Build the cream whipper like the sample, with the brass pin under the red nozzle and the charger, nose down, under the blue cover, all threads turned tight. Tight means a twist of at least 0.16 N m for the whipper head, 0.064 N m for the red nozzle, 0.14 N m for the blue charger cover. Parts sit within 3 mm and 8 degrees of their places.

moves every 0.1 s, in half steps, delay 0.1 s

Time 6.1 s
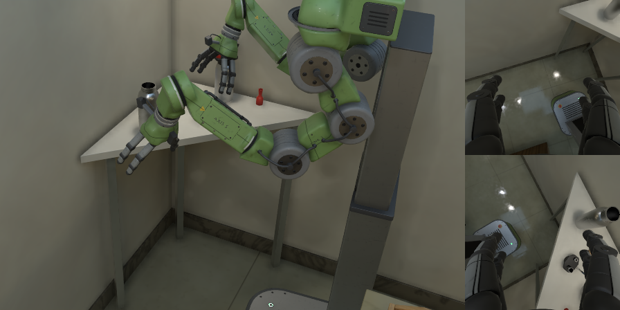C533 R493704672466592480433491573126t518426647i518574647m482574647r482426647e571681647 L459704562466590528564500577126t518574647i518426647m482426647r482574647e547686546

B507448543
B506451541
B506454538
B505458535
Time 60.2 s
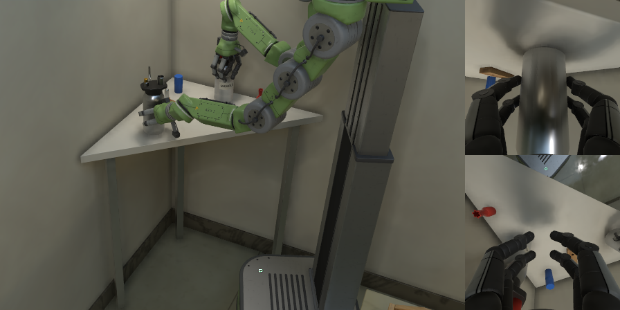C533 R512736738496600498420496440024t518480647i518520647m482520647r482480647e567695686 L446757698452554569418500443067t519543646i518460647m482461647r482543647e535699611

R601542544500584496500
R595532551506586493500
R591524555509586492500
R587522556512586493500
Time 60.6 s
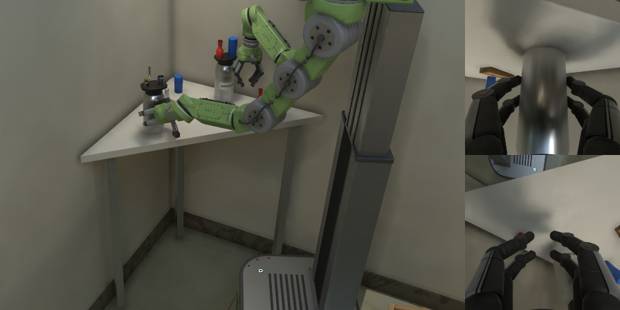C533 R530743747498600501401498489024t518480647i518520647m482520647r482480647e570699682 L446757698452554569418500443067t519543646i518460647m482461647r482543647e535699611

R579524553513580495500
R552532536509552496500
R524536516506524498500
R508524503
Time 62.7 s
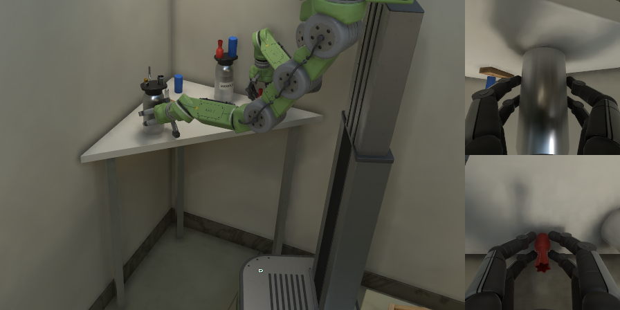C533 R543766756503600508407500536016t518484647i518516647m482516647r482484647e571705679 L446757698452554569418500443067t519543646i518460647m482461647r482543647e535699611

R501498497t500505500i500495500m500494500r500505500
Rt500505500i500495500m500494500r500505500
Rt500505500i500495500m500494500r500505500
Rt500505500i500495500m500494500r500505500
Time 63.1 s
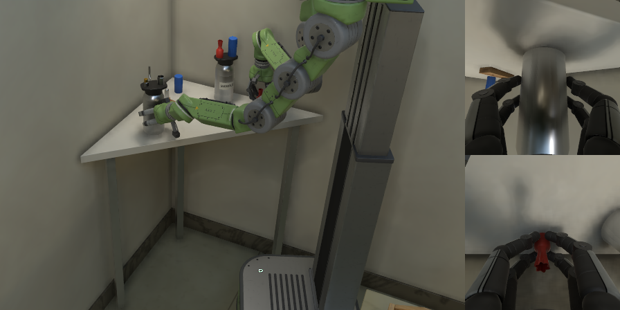C533 R543766756503600509407500536005t518490647i518511647m482510647r482489647e571705679 L446757698452554569418500443067t519543646i518460647m482461647r482543647e535699611

Rt500506500i500495500m500495499r500501500
Rt500503498i500496498m500495497r500504498
Rt500505497i500492496m500490495r500509496
Ri500491495
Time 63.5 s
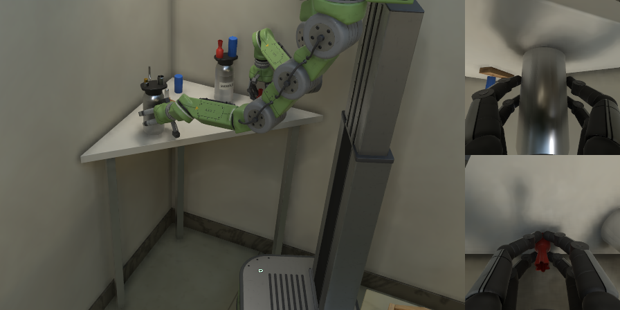C533 R543766756503600508407500536000t519493647i518509647m482507647r482491647e571705679 L446757698452554569418500443067t519543646i518460647m482461647r482543647e535699611

R502496499t500505497
R501484497t500505498r500509497
R496472491497494499500i500493497
R473466468488472497500
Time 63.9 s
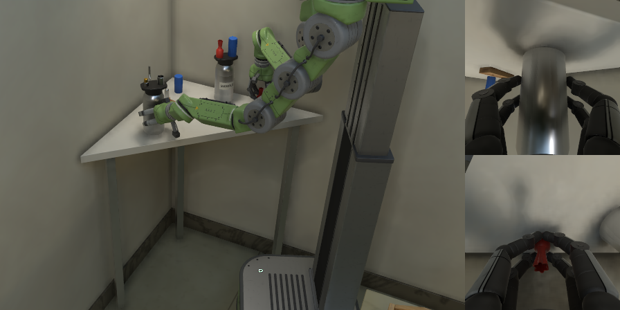C533 R543763755503600508406500535000t519493646i518507646m482506646r482492647e571705679 L446757698452554569418500443067t519543646i518460647m482461647r482543647e535699611

R447466447478448494500 Lt499482497i501530493m501530493r501466492
R428464437473428494500 Li501530493m501530493r501466492
R418462439475418498500e482476534 Li501530493m501530493r501466492e500498500
R412454446479414502500 Lt499482498i501530494m501530493r501466493
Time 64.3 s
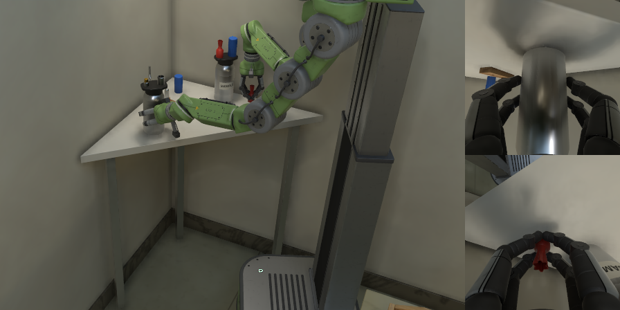C533 R531757745506600496400506497000t519494646i518507646m482505646r482492647e570703683 L446757698452554569418500443067t519543646i518460647m482460647r482543647e535699611

R411448453485412506500 Li501530494m501530493r501467493
R408442459491410508500 Li501530494m501530493r501467493
R408438463493410509500 Li501530493m501530493r501467493
R410438467494410511500 Li501530494m501530493r501467493
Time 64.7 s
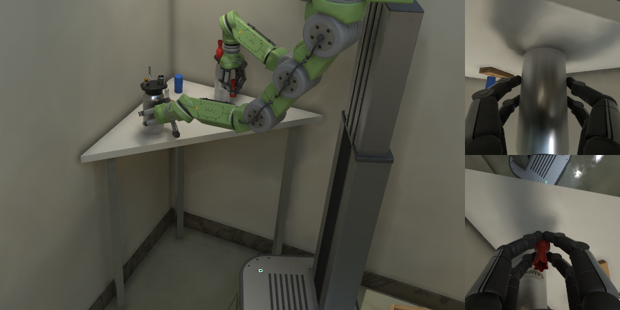C533 R513746736508599492421501439000t519494646i518507646m482505646r482492647e565697689 L446757698452554569418500443067t518543646i518460647m482460647r482543647e535698611

R413438470494410511500 Li501530494m501530493r501467493
R419442469497406512500 Li501530494m501530493r501467493
R424444469497402514500 Li501530494m501530493r501467493
R431448471497400514500 Li501530493m501530493r501467493
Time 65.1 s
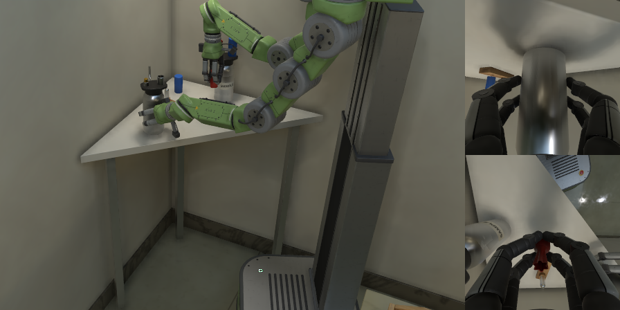C533 R494735730505600493476494403000t519494646i518507646m482505646r482492647e556690694 L446757698452554569418500443067t518543646i518460647m482460647r482543647e535698611

R438450472500398515500 Li501530493m501530493r501467493
R444454471502398514500 Li501530494m501530493r501467493
R449456472502396514500 Li501530494m501530493r501467493
R451458471504394514500 Li501530494m501530493r501467493
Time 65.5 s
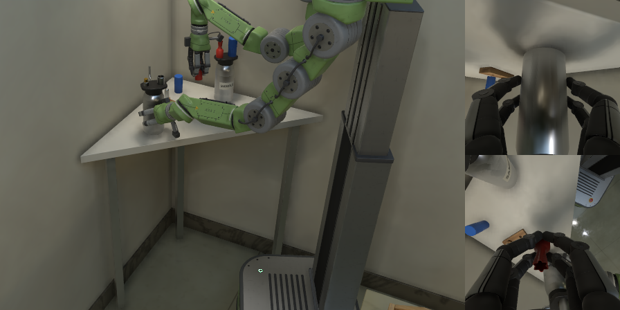C533 R480724724500600495555496417000t519494646i518507646m482505646r482492647e547681695 L446757698452554569418500443067t518543646i518460647m482460647r482543647e535698611

R455460471506394515500
R460462473507396517500
R463464474508394514500
R463466474510394513500
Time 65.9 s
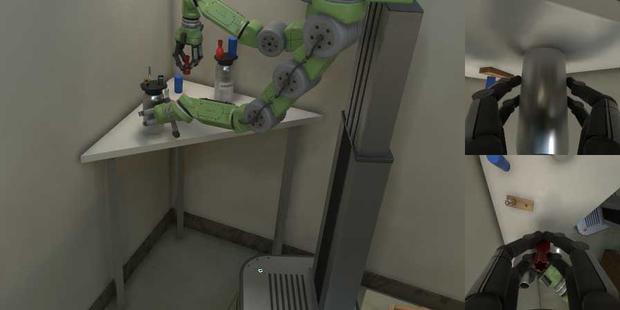C533 R471717720493600497595505468000t519494646i518507646m482505646r482492647e545677694 L446757698452554569418500443067t518543646i518460647m482460647r482543647e535698611

R463468474513394514500
R464468472514394512500
R466470471517394510500e481484495
R463470470518394507500e474490496
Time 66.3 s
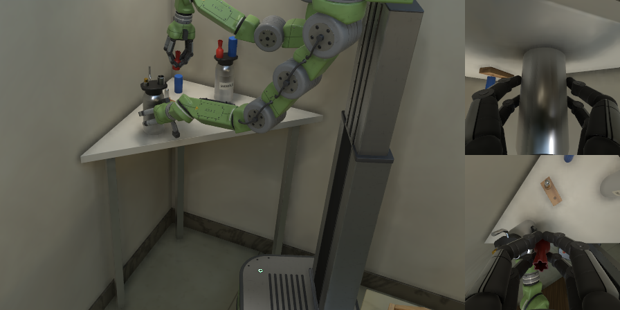C533 R463711715488599498590512543000t519494646i518507646m482505646r482492647e542672693 L446757698452554569418500443067t518543646i518460647m482460647r482543647e535698611

R461474469518394506500e470488495
R457476466518396501500
R454482463518396497500
R452488459517396488500
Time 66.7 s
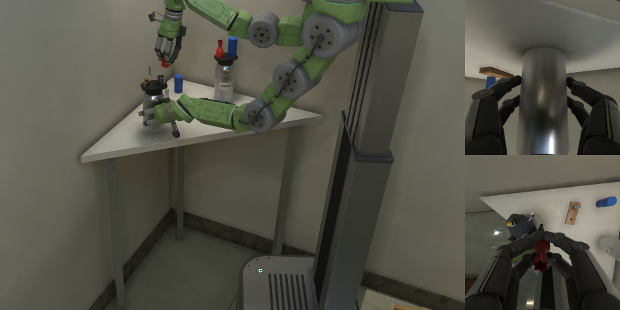C533 R454706708486599501536504593000t519494646i518507646m482505646r482492647e536669692 L446757698452554569418500443067t518543646i518460647m482460647r482543647e535698611

R448496455514400481500
R444506450509406475500
R444516450505416470500
R463524464501442478500
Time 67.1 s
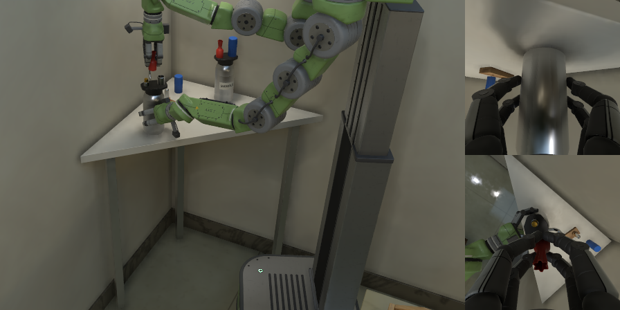C533 R443707699500600504467497594000t519494646i518507646m482505646r482492647e522658690 L446757698452554569418500443067t518543646i518460647m482460647r482543647e535698611

R482526479500472489500
R499520494499490498500
hold
R506498499
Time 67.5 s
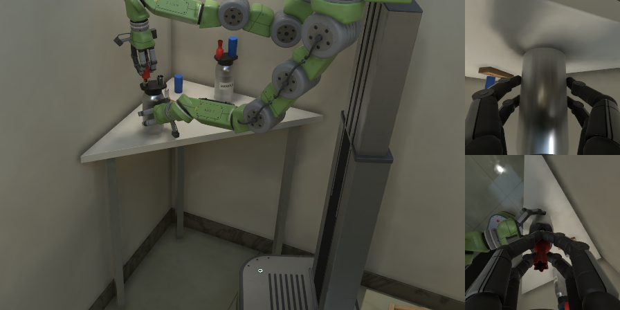C533 R439711696508600504448500586000t519494646i518507646m482505646r482492647e512653688 L446757698452554569418500443067t518543646i518460647m482460647r482543647e535698611

hold
hold
hold
R501500497
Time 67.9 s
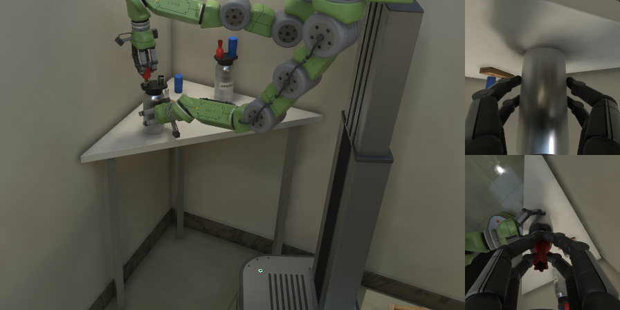C533 R439711696507600504449500586000t519494646i518507646m482505646r482492647e512654688 L446757698452554569418500443067t518543646i518460647m482460647r482543647e535698611

R501500497
hold
hold
hold
R504498498498500501500
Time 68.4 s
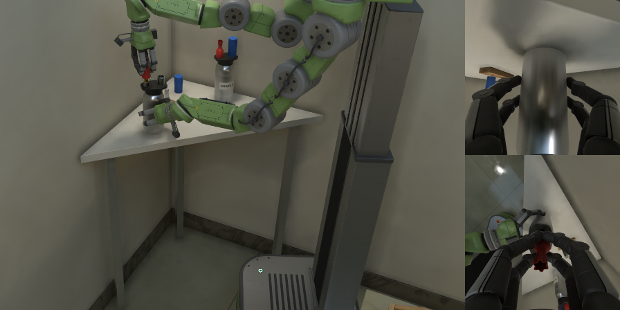C533 R439712696507600504449500586000t519494646i518507646m482505646r482492647e512654688 L446757698452554569418500443067t518543646i518460647m482460647r482543647e535698611

R504498498493500503500e505498507
R506502499492500506500
R506506499
R504508498
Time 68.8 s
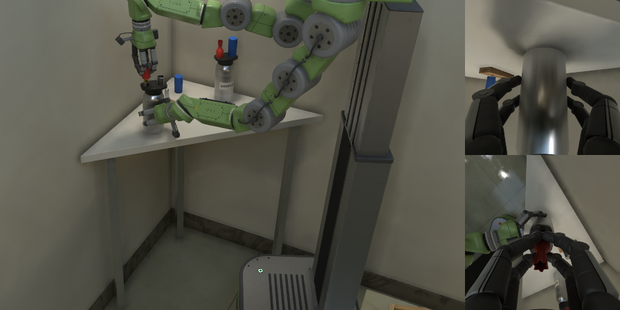C533 R439712696505600500449502586000t519494646i518507646m482505646r482492647e513654689 L446757698452554569418500443067t518543646i518460647m482460647r482543647e535698611

R501508497
R501510497
R503510497
R503510497
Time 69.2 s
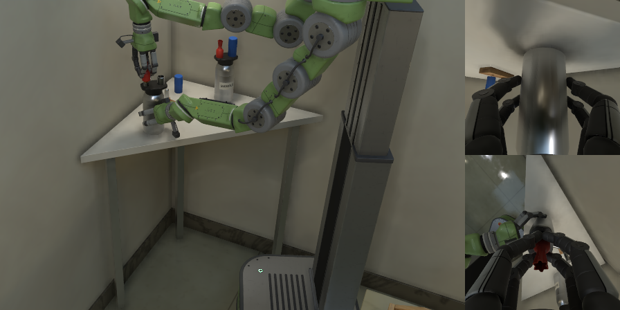C533 R439715696505600500449502586000t519494646i518507646m482505646r482492647e513655689 L446757698452554569418500443067t518543646i518460647m482460647r482543647e535698611

R504510498
R504510498
R504510498
R503510497
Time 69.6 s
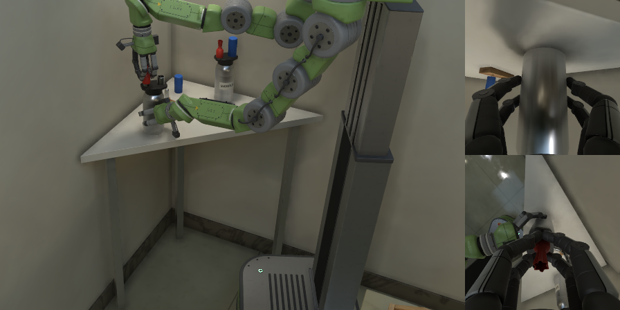C533 R439717696505600500449502586000t519494646i518507646m482505646r482492647e513657689 L446757698452554569418500443067t518543646i518460647m482460647r482543647e535698611

R503510497
R503506497500526500500
R504504498500572500500
R504504500500608500500
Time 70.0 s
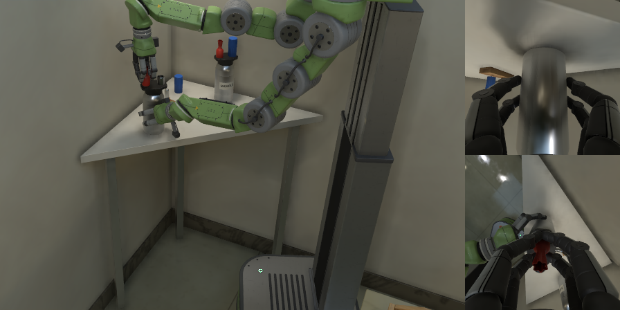C533 R439718696505600499468502595000t519494646i518507646m482505646r482493647e513659689 L446757698452554569418500443067t518543646i518460647m482460647r482543647e535698611

R506504499500622500500
R506502498500624500500
R506502498500624500500
R506502498500624500500
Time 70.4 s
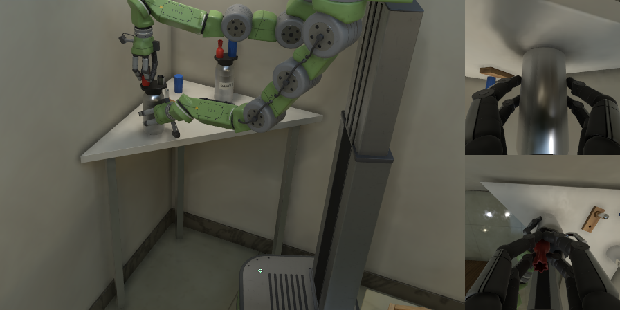C533 R439719696502600496541503591000t519494646i518507646m482505646r482493647e514663690 L446757698452554569418500443067t518543646i518460647m482460647r482543647e535698611

R505502496500626500500
R505502496500626500500
R505502496500624500500
R505502496500624500500
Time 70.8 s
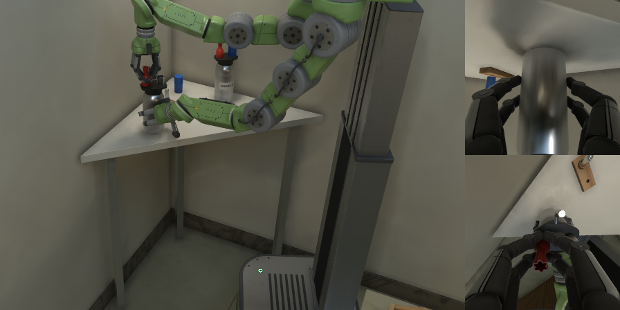C533 R439719696497600496599503516000t519494646i518507646m482505646r482493647e516671690 L446757698452554569418500443067t518543646i518460647m482460647r482543647e535698611

R505502496500624500500
R503502497500624500500
R503502497500624500500
R503502497500624500500
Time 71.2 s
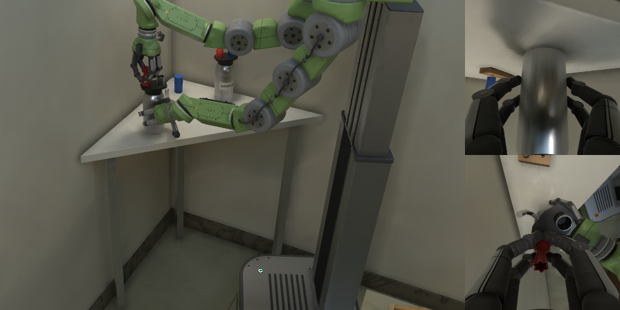C533 R439719696495600499576503435000t519494646i518507646m482505646r482493647e517676689 L446757698452554569418500443067t518543646i518460647m482460647r482543647e535698611

R503502497499624498500
R503502497499624498500
R504502498500624500500
R504502498500624500500
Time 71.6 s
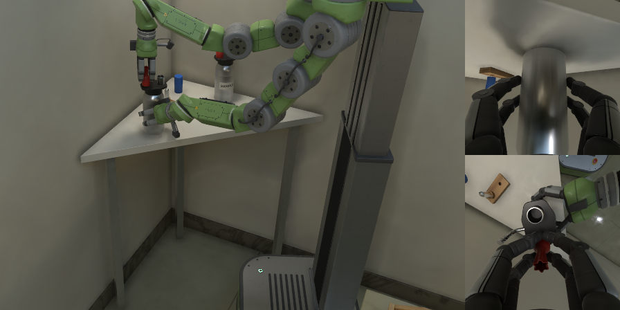C533 R439719696496600503499503400000t519494646i518507646m482505646r482493647e515679688 L446757698452554569418500443067t518543646i518460647m482460647r482543647e535698611

R503502497500624500500
R503502497500624500500
R504502498500624500500
R504502498499624498500
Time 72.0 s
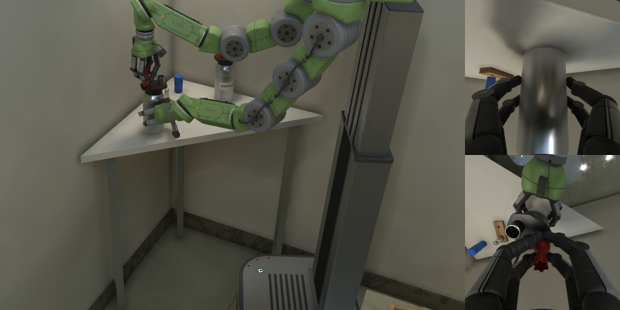C533 R439719696499600505430503429000t519494646i518507646m482505646r482493646e513680688 L446757698452554569418500443067t518543646i518460647m482460647r482543647e535698611

R504502498499624498500
R504502498500624500500e488490503 Le498502501
R504502498500624500500
R504502500500624500500e492494506
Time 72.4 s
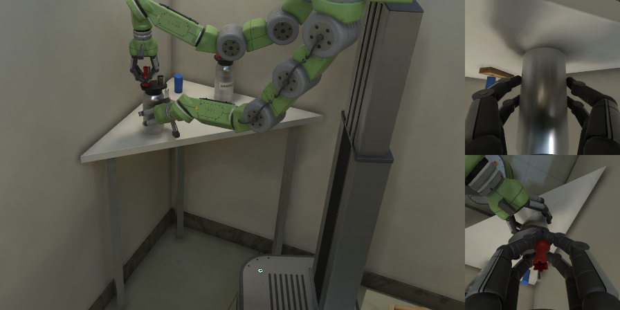C533 R439719696503600504400503507000t519494646i518507646m482505646r482493646e511679688 L446757698452554569418500443067t518543646i518460647m482460647r482543647e535698611

R504502500500624500500
R506502498500624500500
R506502498500624500500
R504502500500592500500
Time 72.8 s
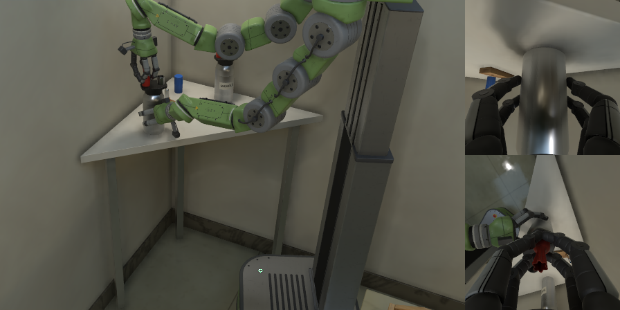C533 R439719696505600500442503581000t519494646i518507646m482505646r482493646e510679689 L446757698452554569418500443067t518543646i518460647m482460647r482543647e535698611

R504502500500544500500
hold
hold
R503496497
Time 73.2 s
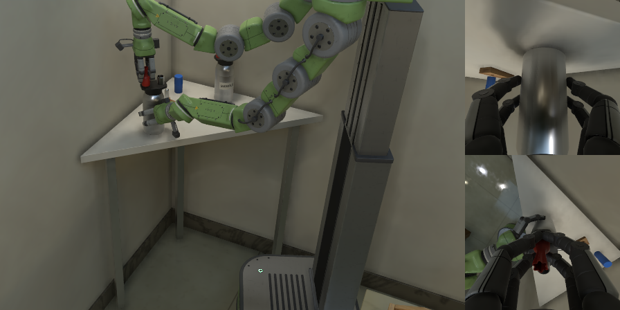C533 R439719696504600498468503595000t519494646i518507646m482505646r482493646e509681690 L446757698452554569418500443067t518543646i518460647m482460647r482543647e535698611

hold
R504498498
R504498498
R504496498
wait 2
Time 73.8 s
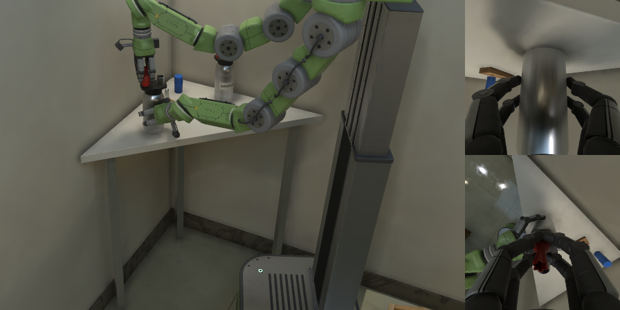C533 R439719696504600498468503595000t519494646i518507646m482505646r482493647e509680690 L446757698452554569418500443067t518543646i518460647m482460647r482543647e535698611

hold
Rt499505498m500492497
Rt499503498i500495498m500494497r500506497
Rt499498499i500501499m500502499r500499498
Rt499492500i500507501m500509500r500493500
Rt499491501i500508501m500511501r500492500
Rt499492501i500508501m500511501r500492501
Rt499494501i500504501m500505501
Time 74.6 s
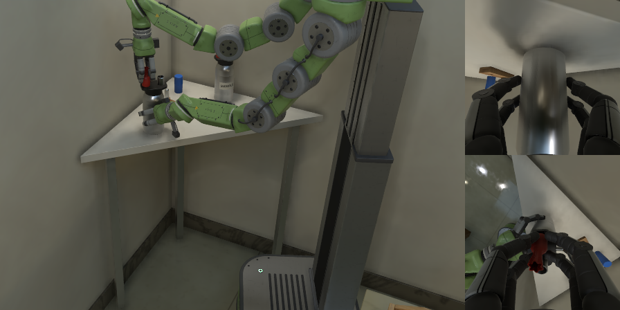C533 R439719696504600499468503595010t519487646i518513646m482513646r482486646e509680690 L446757698452553569418500443067t518543646i518460647m482461647r482543647e535698611

R503498497t500495501m500501500r500496501
hold
R505490496500484500500t500498501
R506478498501458502500t500501500r500499500
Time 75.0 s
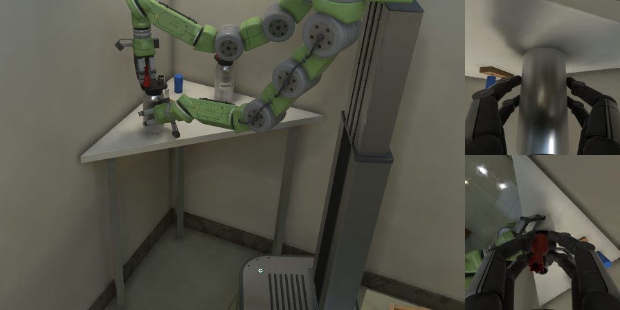C533 R439718696504600499465503593018t519481647i518516647m482516647r482482647e509680690 L446757698452553569418500443067t518543646i518460647m482460647r482543647e535698611

R507478497502424504500t500503500r500502500
R507486497501398502500
R506494498499382503500e512474497 Le500498500
R503496497499378503500
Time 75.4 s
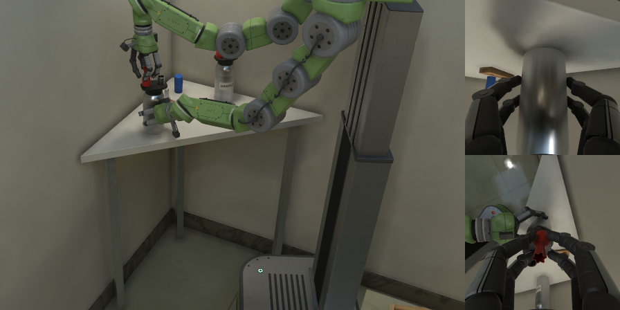C533 R439716696503600501421502561015t519484647i518516647m482516647r482484647e510678689 L446757698452553569418500443067t518543646i518460647m482460647r482543647e535698611

R503496497497378503500
R503496497496378502500
R504498498498376501500e507478501 Le498500501
R504498498500376500500
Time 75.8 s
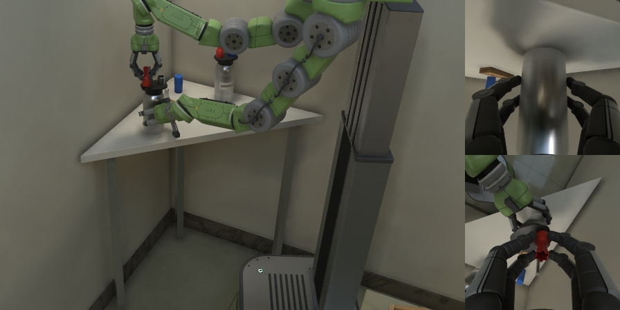C533 R439715696501600500402501478015t519484647i518516647m482516647r482484647e513674689 L446757698452554569418500443067t518543646i518460647m482460647r482543647e535698611

R503498497500376500500
R503498497500378500500
R503498497500378500500 Lt501482498i499530493m499530493r499467493
R504498498500378500500
